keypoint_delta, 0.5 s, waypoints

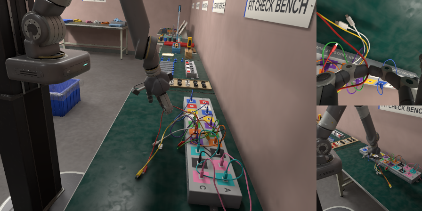R 55 398 893, 32 92 20, -35 -8 93, 0, tips 0 -15 159, 30 110 168, 0 8 161, -30 110 168. Base. Camera 1280, 2 39 92, 100 -6 0

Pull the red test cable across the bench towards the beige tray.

R462426530501499509488500513t500507497i500487508m500491495r500487507 B500500500
